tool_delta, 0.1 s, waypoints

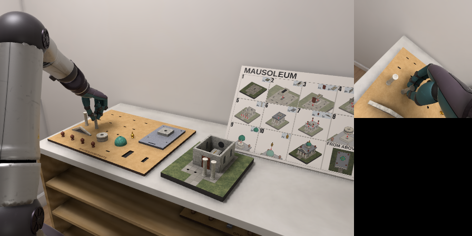R -318 422 994, 0 100 0, 51 0 86, 3, tips 15 37 125, 24 57 125, 7 54 125, -10 40 66, -21 39 59. Base. Camera 486, 0 40 92, 100 0 0

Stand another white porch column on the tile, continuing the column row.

R500500498500500500497t501514495i498495498m499496497r500500497l500500497 B500500500
